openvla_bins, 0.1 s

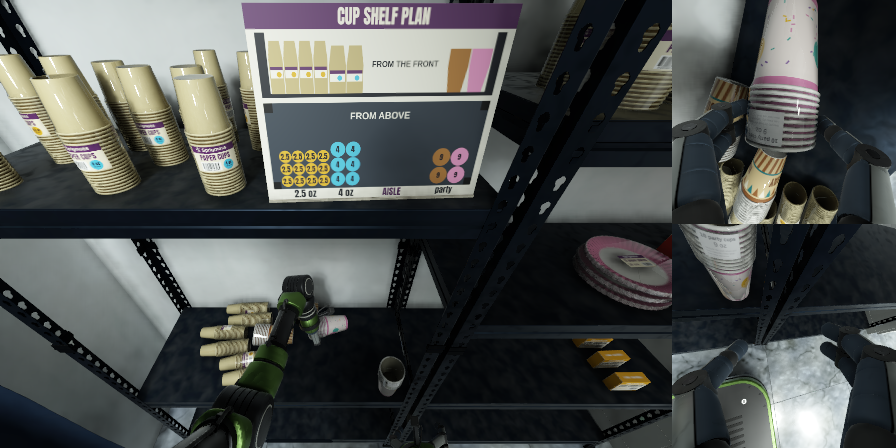R 218 546 669, 32 22 92, 94 -19 -28, 81, tips 0 -50 145, 12 48 147, -12 48 147. L -74 372 917, 10 56 82, 26 78 -56, 70, tips 0 42 145, 12 -45 147, -12 -45 147. Base. Head 0 38. Camera 1517, 0 -79 -62

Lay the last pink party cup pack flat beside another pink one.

128 128 128 128 128 128 164 128 128 128 128 128 128 128 128 128 133 128 126 119 117 122 111 128 128 128 128 128 128 128 128 128 128 128 128 128 128
